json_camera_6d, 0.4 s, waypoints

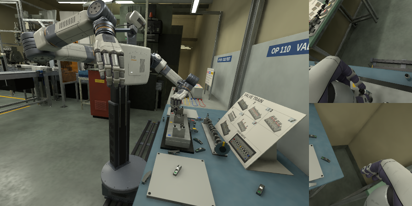R -123 -69 436, -7 96 28, 46 28 -84, 96, tips 15 -12 123, 21 106 124, 4 106 125, -13 107 122, -28 104 102. L 135 42 924, -8 96 28, 84 -9 54, 1, tips 15 -36 124, 16 -57 125, 6 -45 63, -10 -42 56, -22 -41 51. Base. Camera 1270, 7 -96 -28
{"right": {"position": [-0.123, -0.069, 0.436], "rotation": [0.883, -0.072, 0.463, 0.464, 0.277, -0.841], "gripper": 0.096, "thumb": [0.015, -0.012, 0.123], "index": [0.021, 0.106, 0.124], "middle": [0.004, 0.106, 0.125], "ring": [-0.013, 0.107, 0.122], "little": [-0.028, 0.104, 0.102]}, "left": {"position": [0.135, 0.042, 0.924], "rotation": [-0.537, -0.276, 0.797, 0.840, -0.086, 0.536], "gripper": 0.001, "thumb": [0.015, -0.036, 0.124], "index": [0.016, -0.057, 0.125], "middle": [0.006, -0.045, 0.063], "ring": [-0.010, -0.042, 0.056], "little": [-0.022, -0.041, 0.051]}, "base": [0.000, 0.000, 0.000]}

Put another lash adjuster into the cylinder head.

{"right": {"position": [-0.123, -0.069, 0.437], "rotation": [0.883, -0.074, 0.463, 0.464, 0.274, -0.842], "gripper": 0.096, "thumb": [0.015, -0.012, 0.123], "index": [0.021, 0.106, 0.124], "middle": [0.004, 0.106, 0.125], "ring": [-0.013, 0.107, 0.122], "little": [-0.028, 0.104, 0.102]}, "left": {"position": [0.137, 0.070, 0.916], "rotation": [-0.572, -0.266, 0.776, 0.817, -0.102, 0.568], "gripper": 0.000, "thumb": [0.016, -0.048, 0.120], "index": [0.018, -0.047, 0.121], "middle": [0.006, -0.045, 0.063], "ring": [-0.010, -0.041, 0.057], "little": [-0.021, -0.041, 0.051]}, "base": [0.000, 0.000, 0.000]}
